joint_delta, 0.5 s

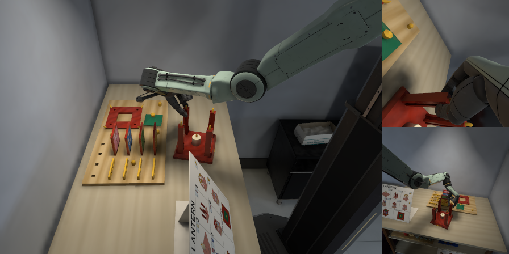R joints 41 35 46 -44 -99 66, 385 -454 157, -46 22 -86, -46 -89 1, 11, tips 20 33 148, 21 74 150, 8 54 75, -14 51 67. Torso joints 828. Base. Camera 648 402 846, -24 -71 -66, -96 29 3

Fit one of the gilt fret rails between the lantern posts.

R488460668483433400509t500495500i499508500m500499510r500497509 B500500500
